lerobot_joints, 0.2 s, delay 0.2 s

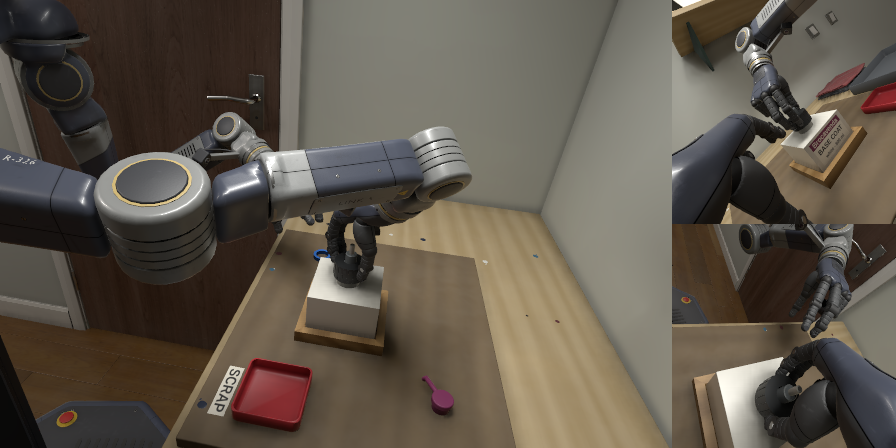R joints 2 88 -74 20 112 -100 -98, 592 -39 133, 0 1 -100, -50 87 1, 42, tips 14 18 124, 24 75 125, 6 74 125, -10 43 56, -22 41 51. L joints 34 18 -28 109 61 -71 -43, 504 97 125, 38 -43 -82, -54 62 -57, 96, tips 15 12 123, 24 -104 125, 6 -106 125, -10 -40 66, -21 -39 60. Torso joints 515. Base. Camera 500 -583 514, 10 86 -49, 99 -7 8
{"right_j1.pos": 2.1, "right_j2.pos": 87.8, "right_j3.pos": -74.4, "right_j4.pos": 20.4, "right_j5.pos": 111.6, "right_j6.pos": -99.9, "right_j7.pos": -97.8, "right_grip.pos": 44, "right_thumb_x.pos": 14.0, "right_thumb_y.pos": 17.5, "right_thumb_z.pos": 124.5, "right_index_x.pos": 23.9, "right_index_y.pos": 74.8, "right_index_z.pos": 125.5, "right_middle_x.pos": 5.8, "right_middle_y.pos": 74.3, "right_middle_z.pos": 125.2, "right_ring_x.pos": -10.0, "right_ring_y.pos": 42.8, "right_ring_z.pos": 55.9, "right_little_x.pos": -21.7, "right_little_y.pos": 41.4, "right_little_z.pos": 50.7, "left_j1.pos": 34.5, "left_j2.pos": 18.2, "left_j3.pos": -27.9, "left_j4.pos": 108.9, "left_j5.pos": 61.3, "left_j6.pos": -71.4, "left_j7.pos": -42.5, "left_grip.pos": 100, "left_thumb_x.pos": 15.2, "left_thumb_y.pos": 12.2, "left_thumb_z.pos": 123.0, "left_index_x.pos": 23.7, "left_index_y.pos": -103.6, "left_index_z.pos": 125.0, "left_middle_x.pos": 6.3, "left_middle_y.pos": -106.5, "left_middle_z.pos": 125.1, "left_ring_x.pos": -10.0, "left_ring_y.pos": -40.1, "left_ring_z.pos": 66.5, "left_little_x.pos": -21.0, "left_little_y.pos": -39.2, "left_little_z.pos": 59.7, "t1.pos": 515.1, "forward.pos": 0.0, "left.pos": 0.0, "turn_left.pos": 0.0}

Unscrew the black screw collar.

{"right_j1.pos": 16.8, "right_j2.pos": 84.8, "right_j3.pos": -76.4, "right_j4.pos": 47.2, "right_j5.pos": 110.4, "right_j6.pos": -80.2, "right_j7.pos": -65.4, "right_grip.pos": 55, "right_thumb_x.pos": 14.5, "right_thumb_y.pos": 11.6, "right_thumb_z.pos": 124.4, "right_index_x.pos": 23.8, "right_index_y.pos": 81.1, "right_index_z.pos": 125.6, "right_middle_x.pos": 5.8, "right_middle_y.pos": 81.5, "right_middle_z.pos": 125.2, "right_ring_x.pos": -10.0, "right_ring_y.pos": 42.0, "right_ring_z.pos": 57.8, "right_little_x.pos": -21.1, "right_little_y.pos": 40.9, "right_little_z.pos": 51.3, "left_j1.pos": 34.5, "left_j2.pos": 18.2, "left_j3.pos": -27.9, "left_j4.pos": 108.8, "left_j5.pos": 61.3, "left_j6.pos": -71.4, "left_j7.pos": -42.6, "left_grip.pos": 100, "left_thumb_x.pos": 15.0, "left_thumb_y.pos": 12.0, "left_thumb_z.pos": 123.1, "left_index_x.pos": 23.6, "left_index_y.pos": -105.8, "left_index_z.pos": 124.0, "left_middle_x.pos": 6.2, "left_middle_y.pos": -105.5, "left_middle_z.pos": 124.9, "left_ring_x.pos": -10.1, "left_ring_y.pos": -40.2, "left_ring_z.pos": 66.4, "left_little_x.pos": -21.6, "left_little_y.pos": -39.2, "left_little_z.pos": 59.4, "t1.pos": 515.3, "forward.pos": 0.0, "left.pos": 0.1, "turn_left.pos": 0.0}
